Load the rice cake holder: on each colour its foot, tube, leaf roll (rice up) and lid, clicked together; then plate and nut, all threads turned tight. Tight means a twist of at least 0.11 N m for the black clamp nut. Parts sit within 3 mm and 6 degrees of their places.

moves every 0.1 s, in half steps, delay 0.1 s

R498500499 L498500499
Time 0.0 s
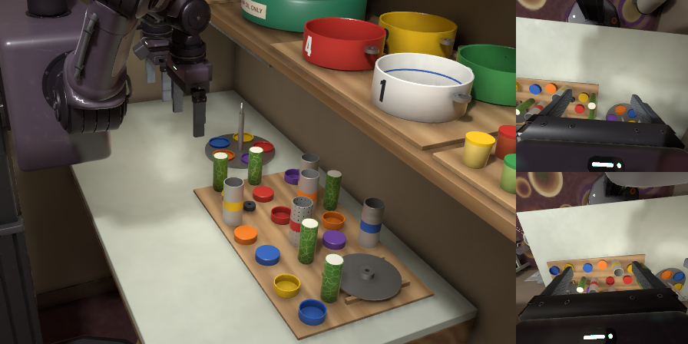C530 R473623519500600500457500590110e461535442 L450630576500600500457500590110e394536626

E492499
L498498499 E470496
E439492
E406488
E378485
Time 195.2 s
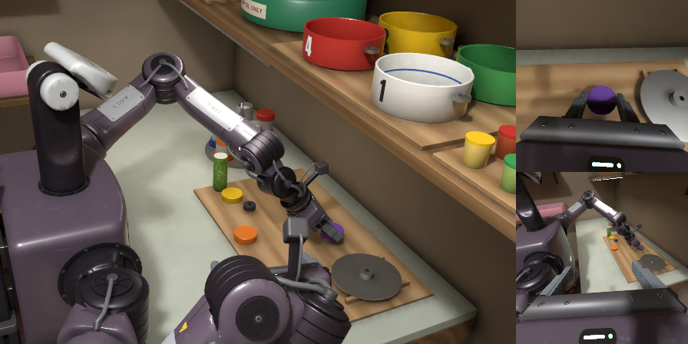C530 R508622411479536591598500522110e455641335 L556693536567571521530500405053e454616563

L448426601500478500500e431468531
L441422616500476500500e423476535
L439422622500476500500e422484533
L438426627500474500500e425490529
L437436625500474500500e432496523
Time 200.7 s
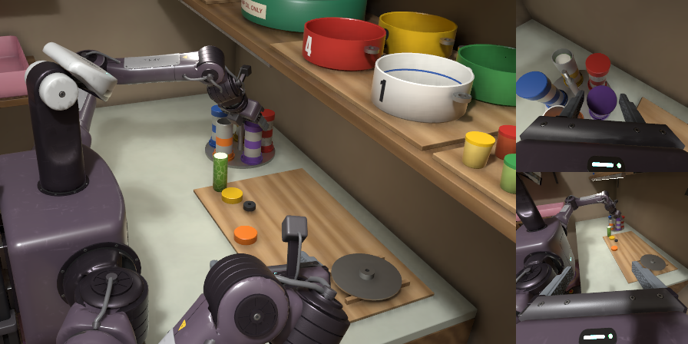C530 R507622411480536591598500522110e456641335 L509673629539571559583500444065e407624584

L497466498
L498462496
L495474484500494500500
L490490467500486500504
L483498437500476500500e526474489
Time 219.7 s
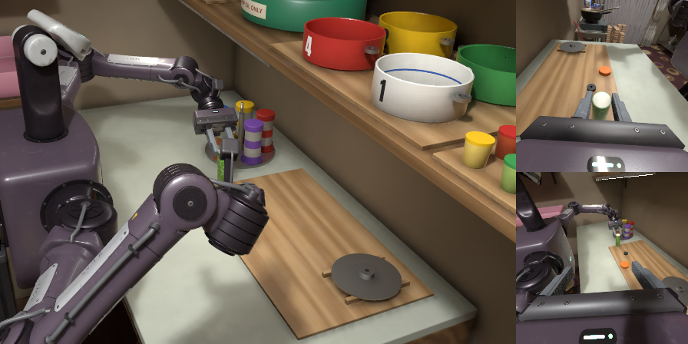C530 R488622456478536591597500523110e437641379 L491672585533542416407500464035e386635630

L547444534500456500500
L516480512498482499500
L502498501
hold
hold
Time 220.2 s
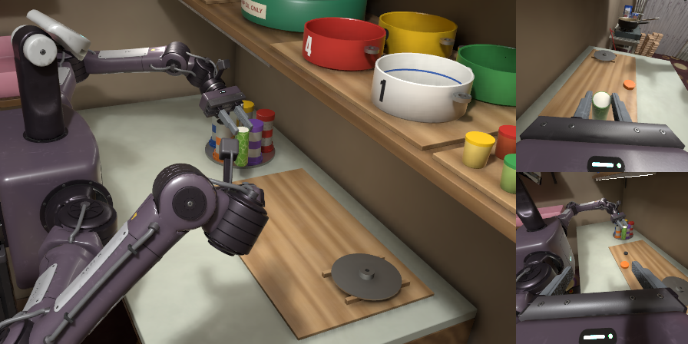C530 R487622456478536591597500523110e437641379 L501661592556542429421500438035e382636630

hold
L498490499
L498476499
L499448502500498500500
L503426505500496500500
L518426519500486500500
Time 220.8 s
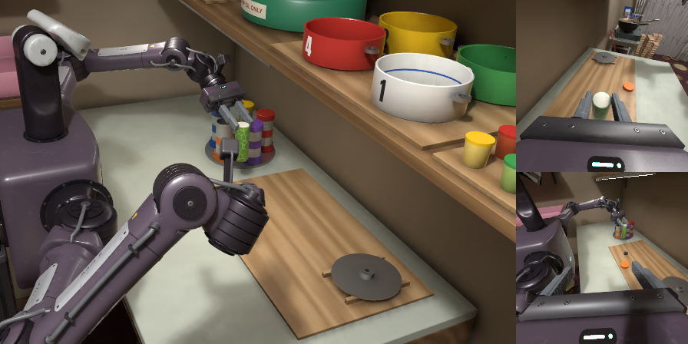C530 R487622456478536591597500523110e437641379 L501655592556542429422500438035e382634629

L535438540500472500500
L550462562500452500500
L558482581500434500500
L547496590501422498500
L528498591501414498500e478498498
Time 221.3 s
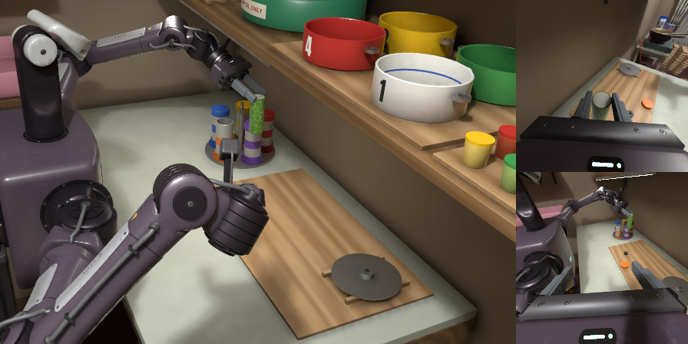C530 R487622456478536591597500523110e437641379 L512642605577543452448499415035e383632629

L499498583500410500500
L472498572500408500500
L442500558500410500500
L417502547500414500500
L406500533501424498500
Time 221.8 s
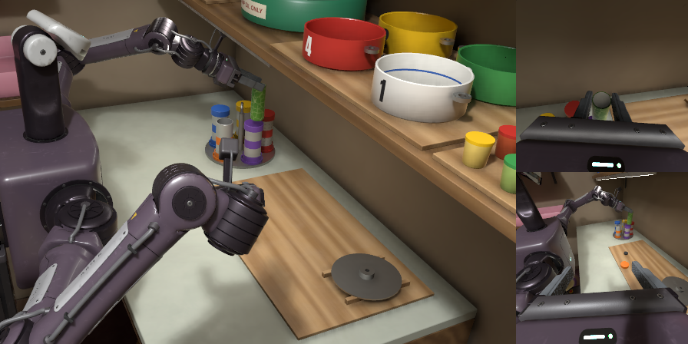C530 R487622456478536591597500523110e437641379 L509642626587543524527500404035e379630628

L407498518503436500500e529450489
L427500509502456501500e522444484
L452506506502472501500e510452485
L473518505500486500500e503472490
L488522503e499488494
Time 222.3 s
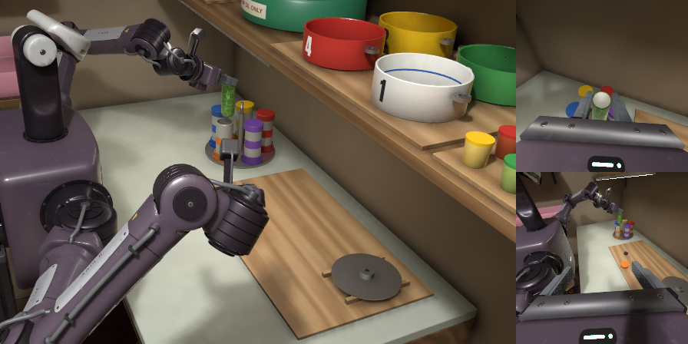C530 R487622456478536591597500523110e437641379 L489642631565542564570500429035e383620626

L494516501
hold
hold
hold
L498502499
L500510500
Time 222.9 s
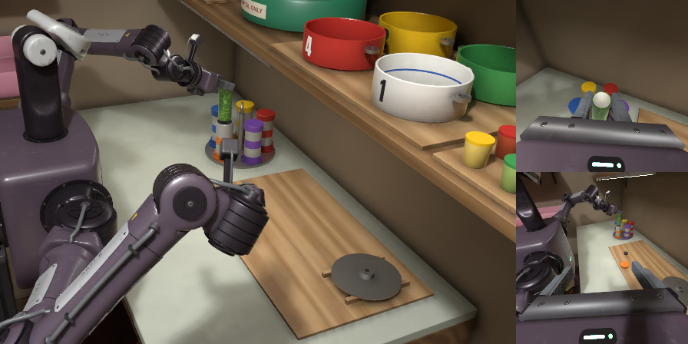C530 R487622456478536591597500523110e437641379 L488646631563542565572500430035e383618625

L499520502e502496497
L497530500e500502500
L496542499500500500500
L497556500
L499562502
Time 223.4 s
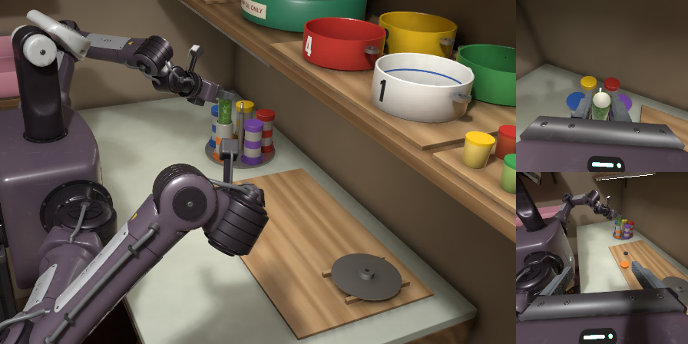C530 R487622456478536591597500523110e437641379 L488654631563542565572500430035e383620626

L497562500
L496550499
L496536499
L498524499
L498514499
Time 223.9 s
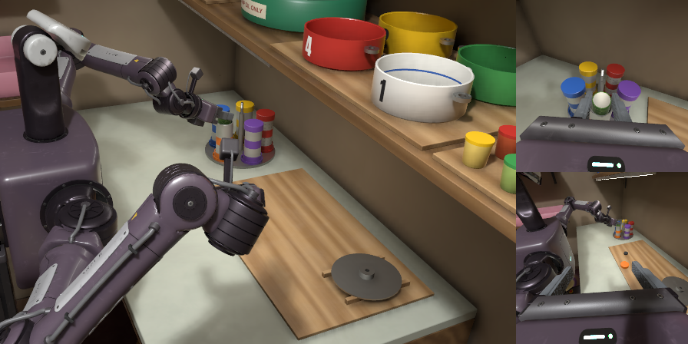C530 R487622456478536591597500523110e437641379 L488668631563542565572500430035e384625627

L497506500
hold
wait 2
L498498499500500500513
hold
hold
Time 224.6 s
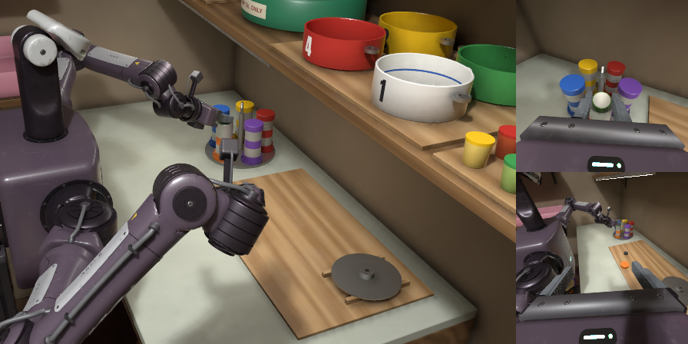C530 R487622456478536591597500523110e437641379 L488670631563542565572500430035e384626628

hold
hold
hold
hold
hold
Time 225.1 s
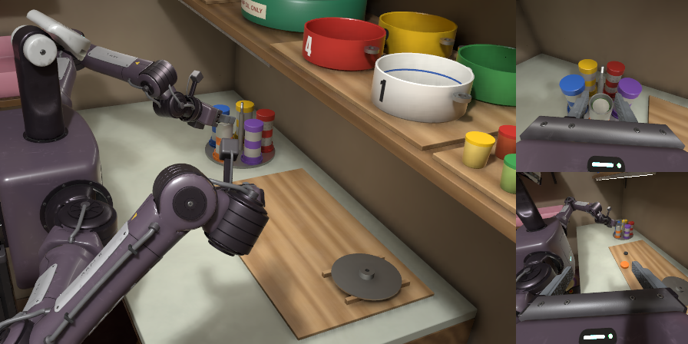C530 R487622456478536591597500523110e437641379 L488670631563542565572500430048e384626628

L497490500e502490497
L498480499
L501480486499504502500
L503486470499508502500
L510494442496514505500
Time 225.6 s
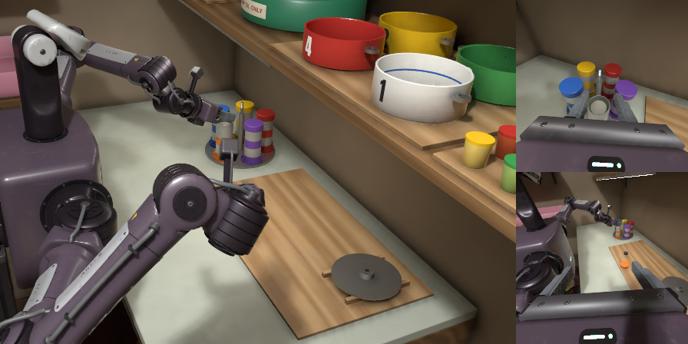C530 R487622456478536591597500523110e437641379 L489666629564543564570500429048e384624627

L515498416493520505521
L520502386493528509500e540462485
L522502368491534511500e550458478
L524502359493536512500e558460474
L524508356493536512500e563462471
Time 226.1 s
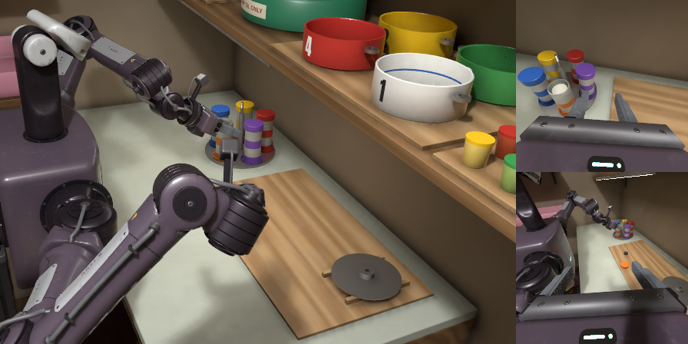C530 R487622456478536591597500523110e437641379 L495666600573552544551500414049e393616624

L524518356493536512500e570468466
L523530358495536513500e577476464
L521546359496538515500e585488460
L520560358496538515500e590500456
L518566364497536513500e591512452
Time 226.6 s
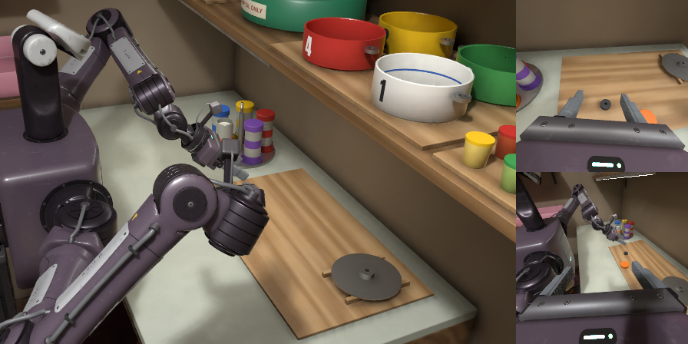C530 R488622456478536591597500523110e437641379 L502675561576563515519501402069e414607614

L516564376499532512500e585518450
L514556401498526509500e567522456
L510546429498518506500e550522468
L504530460498512503500
L501514483499506502500
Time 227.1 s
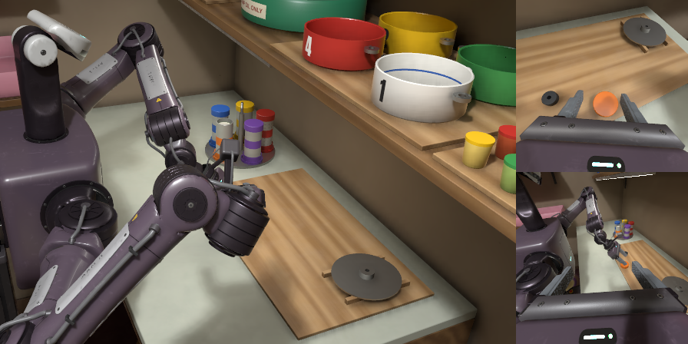C530 R488622455478536591597500523110e437641379 L506691533571570497495500400069e435611601

L499504494
hold
hold
hold
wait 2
L496512502
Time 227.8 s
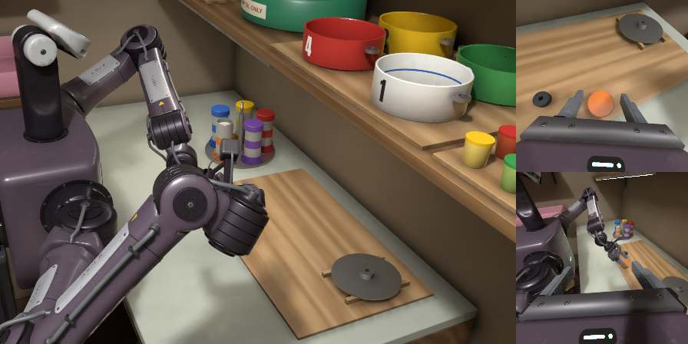C530 R488622455478536591597500523110e437641379 L507692532570571495493500400069e437613600

L496526502500500500493
L497526500
L497518500
L497510500
hold
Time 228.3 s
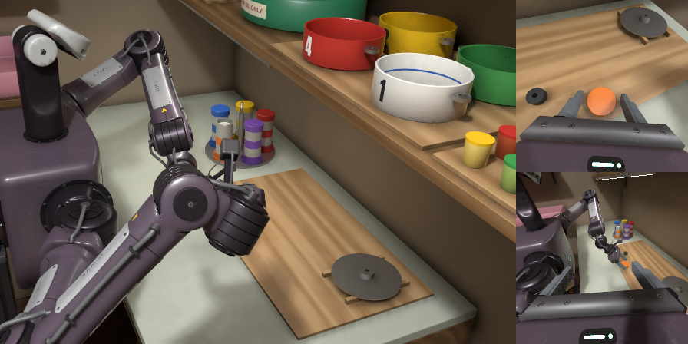C530 R488622456478536591597500523110e437641379 L506697532570571495493500400069e439615600

hold
L499498502500500500481
hold
hold
hold
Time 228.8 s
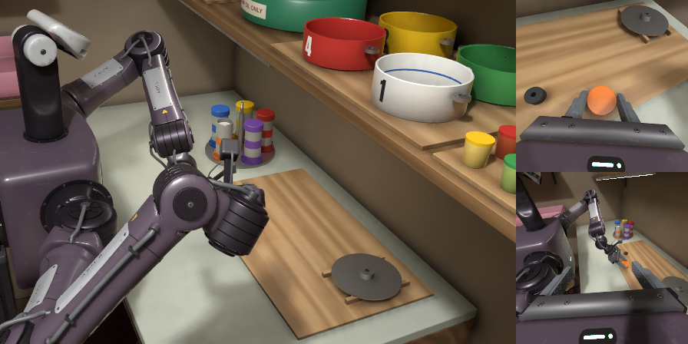C530 R488622455478536591597500523110e437641379 L506698532570571495493500400054e439616600

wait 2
L495494506
L496484515500496500500
L492460537500490500500
L488438561500484500500
L484422594501478498500e428464540
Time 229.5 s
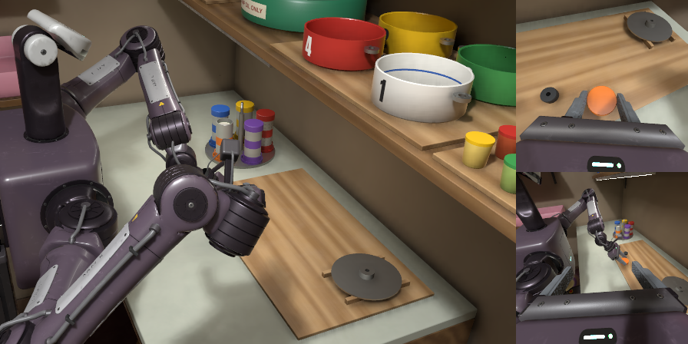C530 R488622455478536591597500523110e437641379 L505692537570571499498500400054e436614602

L479414621501470498500e410466547
L476412634500466500500e403478549
L476416641500464500500e405490543
L475430646502464501500e410494534
L474446647502462501500e417492521
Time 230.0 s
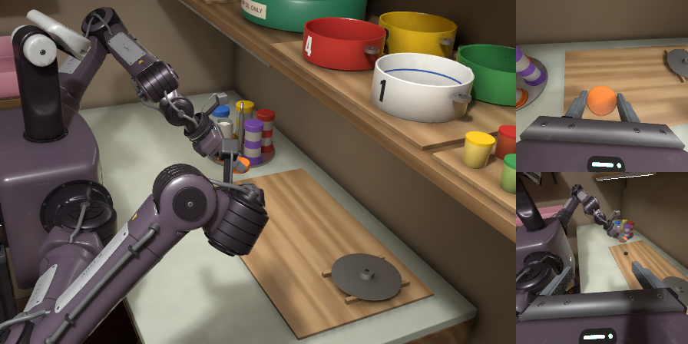C530 R487622456478536591597500523110e437641379 L499669572568570519527500404054e411607615

L474468647500462500500e425490512
L473486644500464500500e437502512
L473494644500464500500e454518517
L474498640501464498500e466526517
L476500621503468500500e477522513
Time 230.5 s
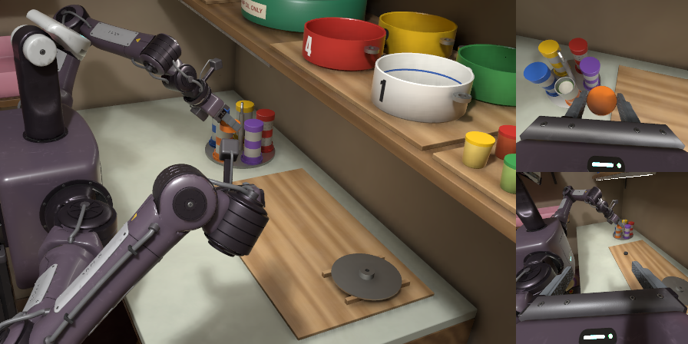C530 R487622456478536591597500523110e437641379 L492663611557571541558499419054e391608620

L479500598502474501500e485516509
L485502567501482498500e492512507
L490510538501490498500
L494514518
L498518506500498500500
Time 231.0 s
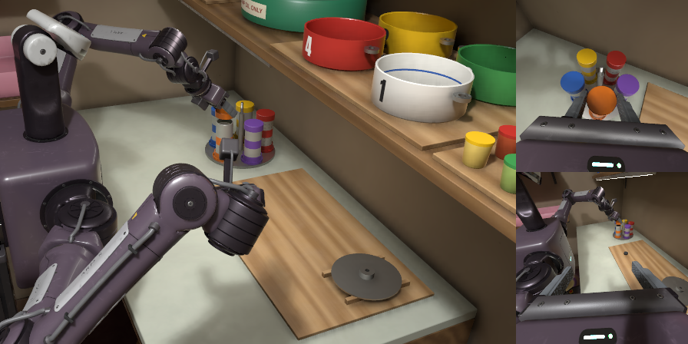C530 R487622456478536591597500523110e437641379 L488665631550571551572500430054e386613623

hold
L498504499
hold
hold
L498502499
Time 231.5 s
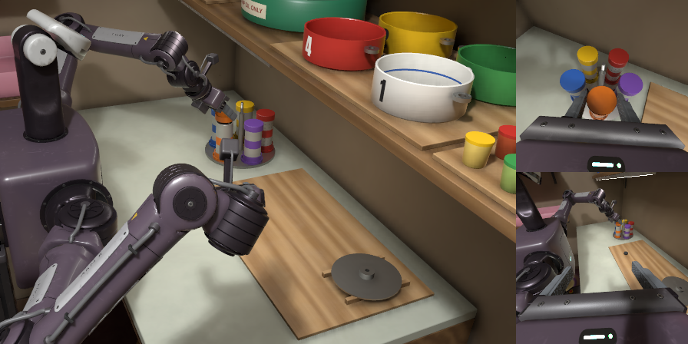C530 R487622456478536591597500523110e437641379 L488667631549571551572500431054e387614623

L498510499
L498516499
L497520500
L497518500
L497516500
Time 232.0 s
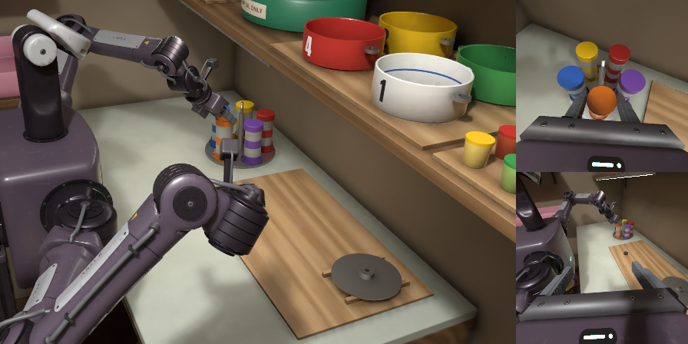C530 R487622456478536591597500523110e437641379 L488671631549571551572500431054e387615624

L497514500
L497516500
L497522500
L497526500
L496528502
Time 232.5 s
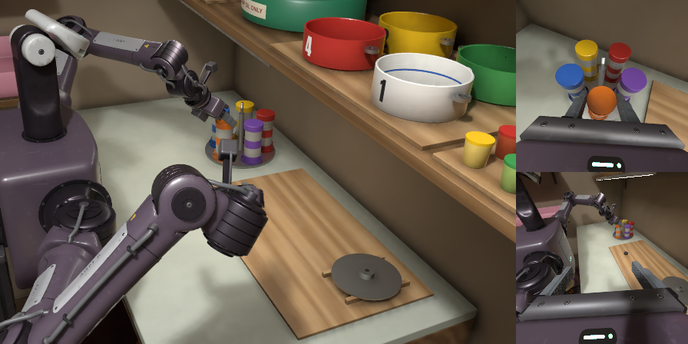C530 R487622455478536591597500523110e437641379 L488673631550569552572500431054e387616624

hold
hold
L496514502
L496504502496502505511
L497500500
L497500500498500503500
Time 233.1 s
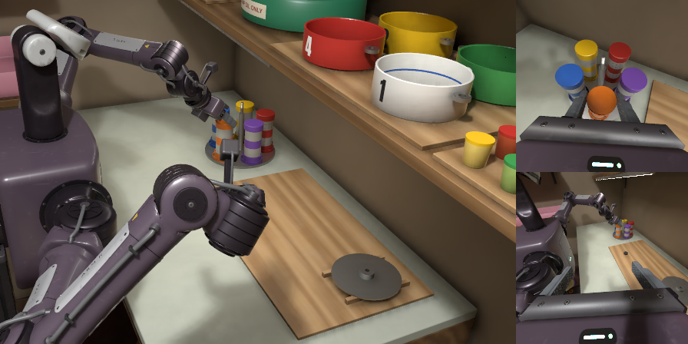C530 R488622456478536591597500523110e437641379 L489673631550570552572500430054e387616625

hold
hold
hold
hold
hold
L497490500
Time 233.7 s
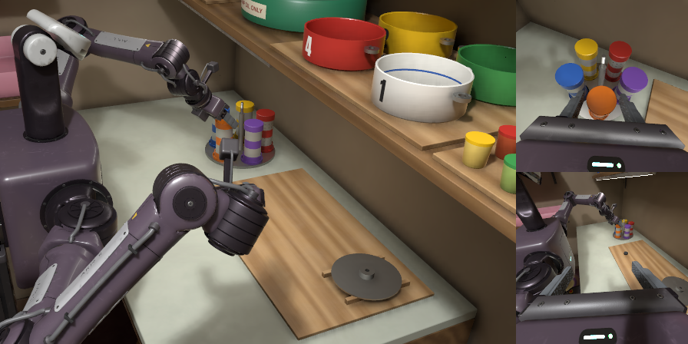C530 R487622456478536591597500523110e437641379 L488673631549571551572500431065e387616624

L497478500e497488495
L497452500e497480490
L497428495500500500481e497474488
L493416479e499464482
L488420463e499448472
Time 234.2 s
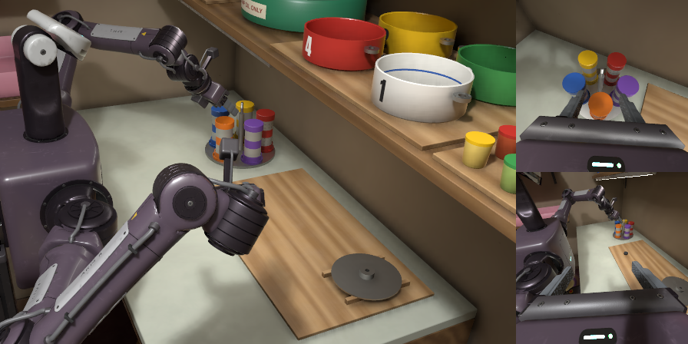C530 R487622456478536591597500523110e437641379 L488661630549571551572500430064e386612623

L482442435e502444466
L476468410e504440460
L477488393500502500500e510436452
L482498384500504500500e514434443
L501500382500512500500e529444444
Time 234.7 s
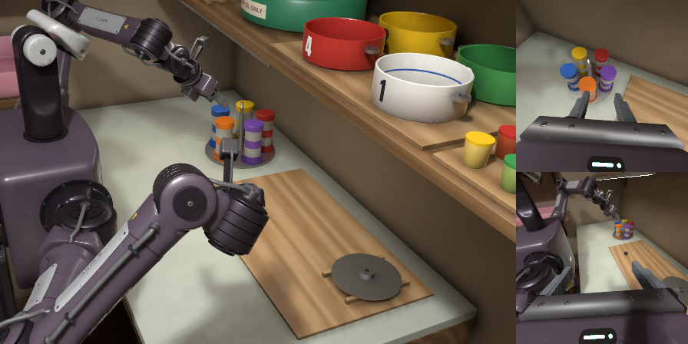C530 R487622456478536591597500523110e437641379 L484650608550570551571500430046e387597612

L527500381501520498500e545458452
L559500386500530497500e558472459
L583502387501538496500e564484464
L598500388501544496500e574498474
L605498389502548494500
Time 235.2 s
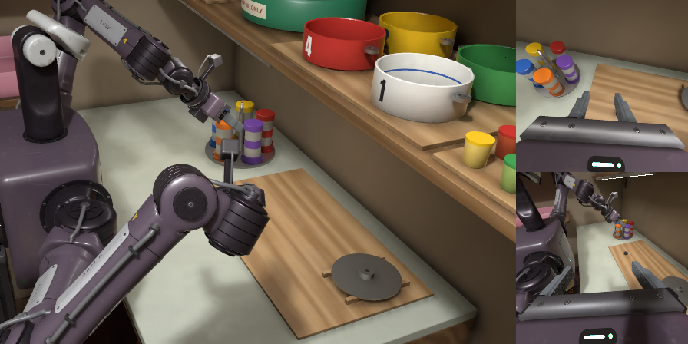C530 R488622456478536591597500523110e437641379 L498650576563568538551501414046e400586599

L606496390501548493500
L605496389501548493500
L602496389501548493500e567516469
L602498389499546492500e568520465
L602512389499546492500e576532465
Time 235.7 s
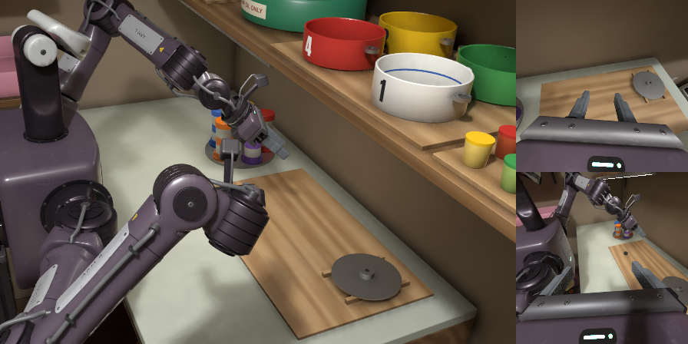C530 R488622456478536591597500523110e437641379 L527650545576565508510500400046e420589591

L604534391499548492500e584546464
L603564391499548492500e589562461
L599588392496546492500e594580454
L595602394496544492500e593596446
L589604402496542492500e585608437
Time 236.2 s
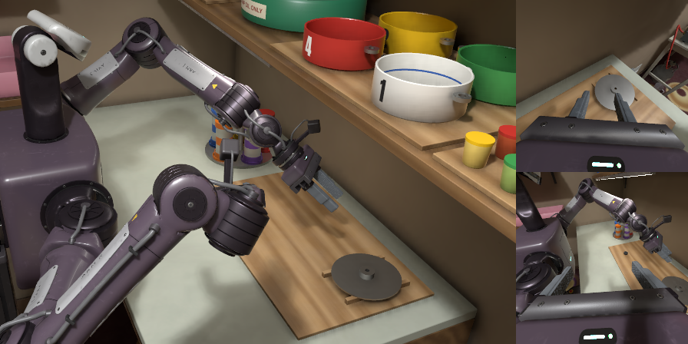C530 R488622456478536591597500523110e437641379 L555667514575561473467499406046e443602580

L572596421498536493500e567604438
L552580444498526493500e548598449
L531550471499516494500e529574469
L515526491e514546485
L506508502500502497500e505522494
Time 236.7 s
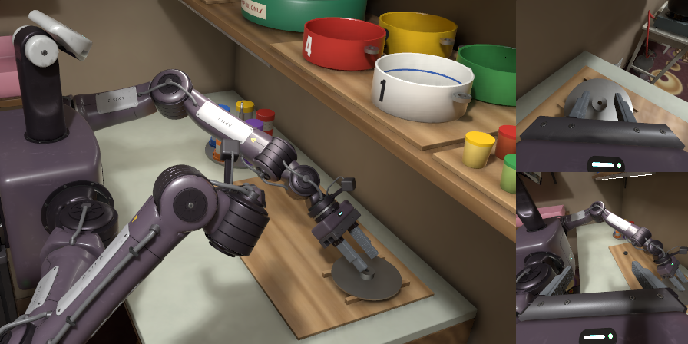C530 R488622455478536591597500523110e437641379 L570688497568558455444500417046e459627566

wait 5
L498498503
hold
hold
hold
L499510502
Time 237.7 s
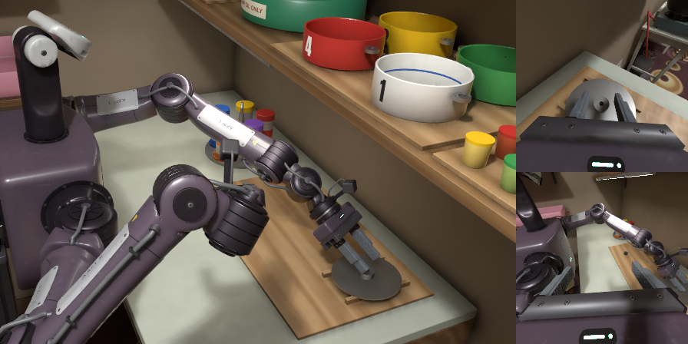C530 R488622455478536591597500523110e437641379 L571689497568558454444500417046e459629566

L499522502500500500493
L497524500
L496516502
L496506502
hold
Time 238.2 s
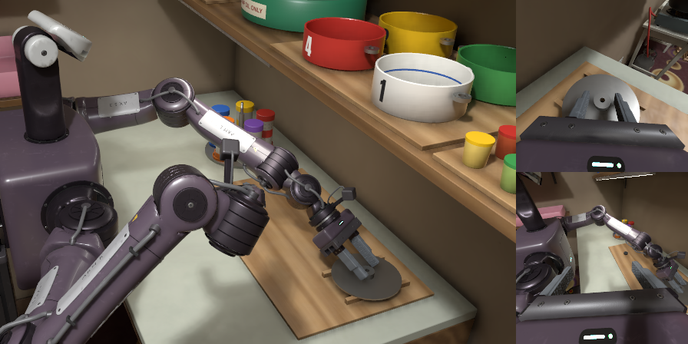C530 R488622455478536591597500523110e437641379 L571694497568558454444500417043e460632565

hold
L497500500500500500481
hold
hold
hold
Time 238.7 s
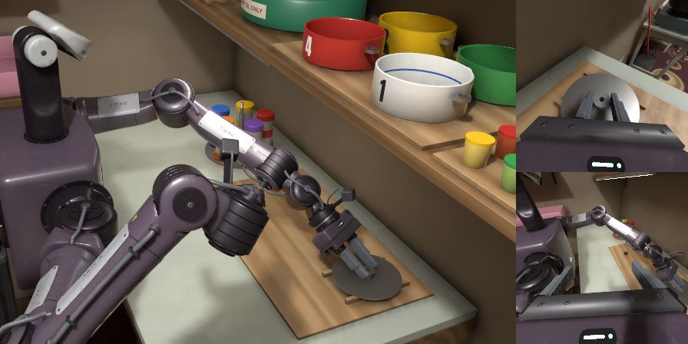C530 R488622455478536591597500523110e437641379 L571694497568558454444500417031e460632565

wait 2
L495496506500498500500
L492488514500496500500
L484470533500492500500
L474450556498488499500
L461438586498480499500
L449436607500474500500
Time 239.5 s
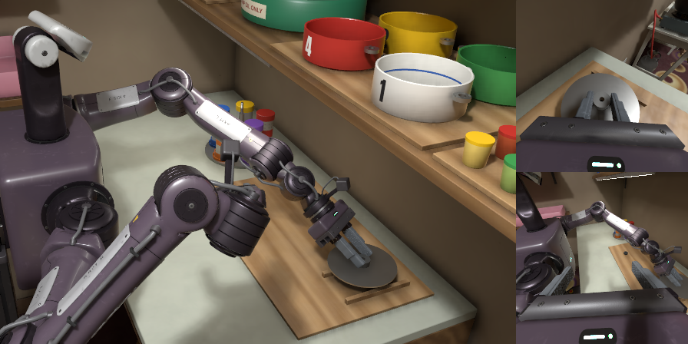C530 R488622455478536591597500523110e437641379 L568689504570557458449500414031e457626573

L443434621500472500500e440434580
L440434628500470500500
L439434633500470500500
L439436633500468500500
L439436633500468500500e420460554
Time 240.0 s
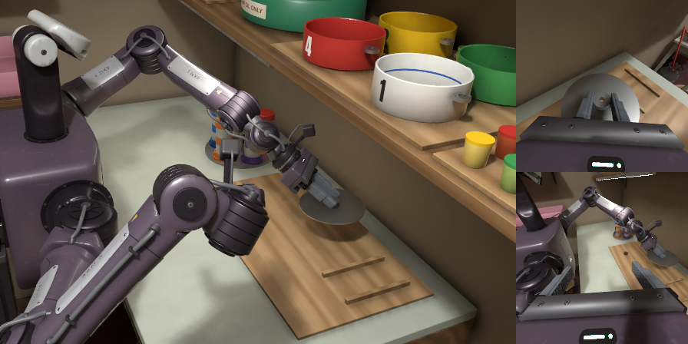C530 R487622455478536591597500523110e437641379 L553672537579557478473500404031e439610595

L438436632500468500500e416464546
L438440632500468500500e417476544
L438448634500468500500e420486541
L438464634502468501500e425496538
L436480633502468501500e429506536
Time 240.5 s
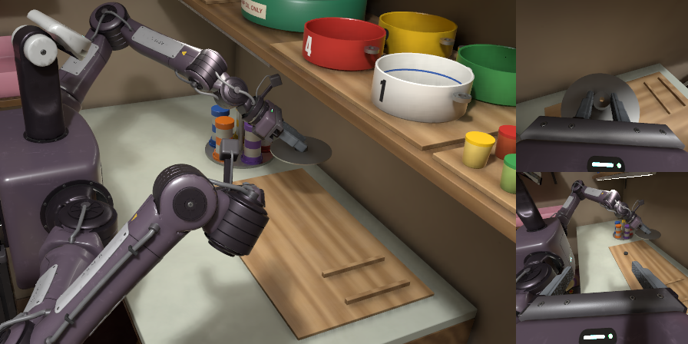C530 R487622455478536591597500523110e437641379 L536656572582557502503500400031e415602609

L436492633500468500500e430514534
L435496635500468500500e433518531
L434498636500468500500e437524529
L435498632500468500500e443540534
L436498630500468500500
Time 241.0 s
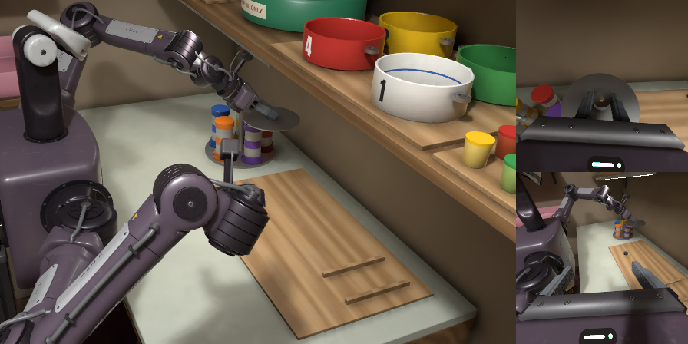C530 R488622456478536591597500523110e437641379 L518653608578557526532500405031e395606619

L437500626500470500500
L444498611500474500500
L453500590500478500500e475534513
L469502559500484500500e487526510
L481508534502490501500
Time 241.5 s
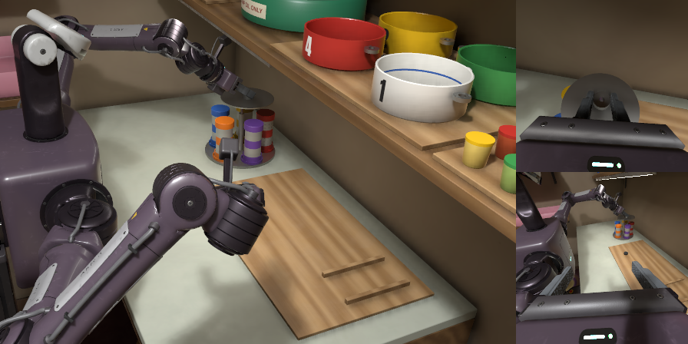C530 R487622456478536591597500523110e437641379 L502654640568557545555499417031e382617625

L490514515
L496516502
L498510499
hold
hold
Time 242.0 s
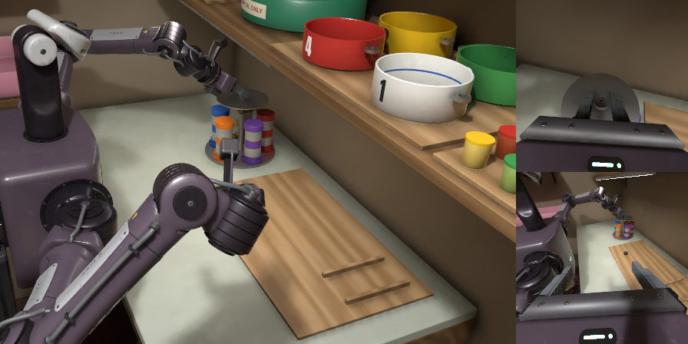C530 R487622456478536591597500523110e437641379 L500657644566558548559500419031e381620626

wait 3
L497498498
hold
L497498498
hold
hold
L497500498
L494504498
L494510498
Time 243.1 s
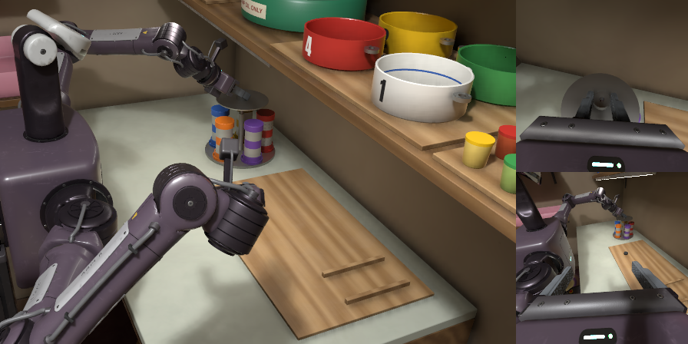C530 R487622456478536591597500523110e437641379 L500658644566558548559500419031e381620626

L497516500
L498522499
L498528499
L497528498
L497522498498500499500
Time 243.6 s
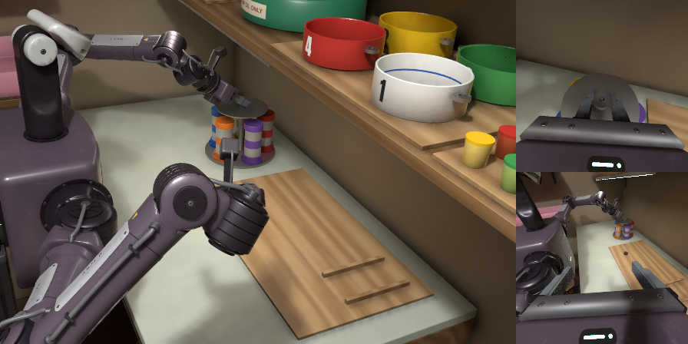C530 R488622456478536591597500523110e437641379 L500664644566558548559500419031e381622627

L496516499
L496510499e499516504
hold
hold
L497498498
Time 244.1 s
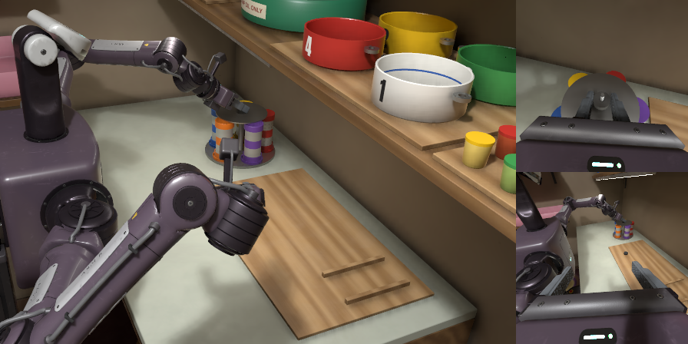C530 R487622456478536591597500523110e437641379 L500667644566557548559500419031e381626627

hold
L497498498500500500511
hold
hold
hold
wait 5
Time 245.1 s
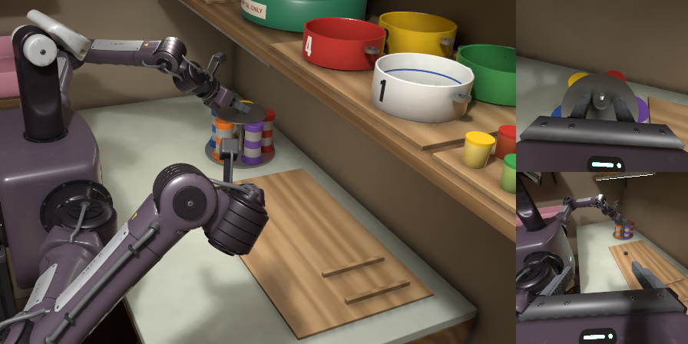C530 R487622456478536591597500523110e437641379 L500667643566557548559500419042e381625627

L497488500
L497474500
L499454494500502500500
L500440484500504500504
L502450461500510500500
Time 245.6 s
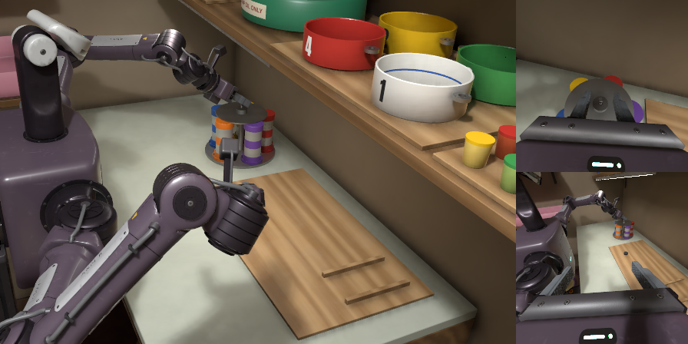C530 R487622456478536591597500523110e437641379 L500660643567558547558500419042e381624627

L505470435500516500500
L508488402500524500500e507484495
L511498376501530498500e509482495
L511514359500534500500e518486496
L513530353500536500500e528488497
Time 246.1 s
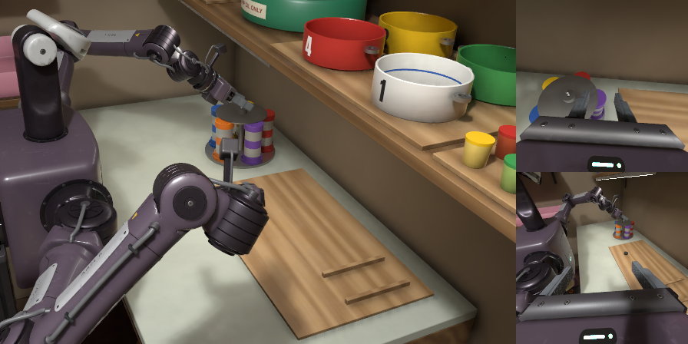C530 R487622456478536591597500523110e437641379 L503655618575557533540500408046e382620626

L513558350500538500500e538494497
L513584350500538500500e548502500
L511602356498536499500e565508498
L508606367498534499500
L504598391500528500500
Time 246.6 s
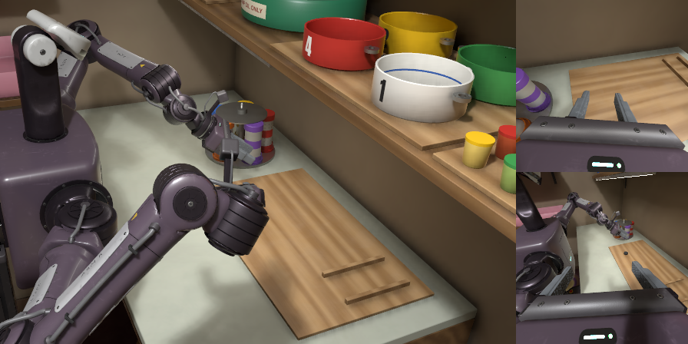C530 R488622456478536591597500523110e437641379 L507676578582557506507500400046e395618625

L502580420500520500500
L501552453498512499500
L500526480498506499500
L498510493
hold
